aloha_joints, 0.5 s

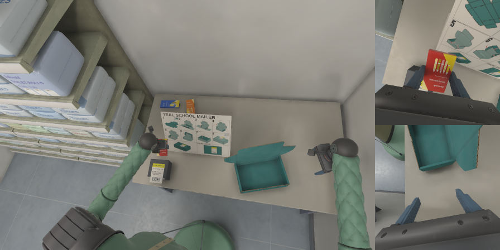R joints 30 36 -29 94 58 -103 -98, 757 -316 216, -11 19 -98, 80 61 3, 88. L joints -16 28 5 128 23 -100 42, 490 415 172, 18 8 -98, 48 -87 2, 57. Torso joints 939. Base. Camera 324 -118 1325, 27 36 -89, 50 -84 -19
[-0.276, 0.497, 0.079, 2.234, 0.409, -1.753, 0.732, 0.52, 0.518, 0.635, -0.510, 1.633, 1.011, -1.801, -1.719, 0.80, 0.939, 0.000, 0.000, 0.000]

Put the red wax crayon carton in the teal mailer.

[-0.203, 0.560, -0.290, 2.308, 0.350, -1.705, 0.451, 0.43, 0.519, 0.634, -0.510, 1.631, 1.011, -1.801, -1.719, 0.80, 0.939, 0.000, 0.000, -0.001]
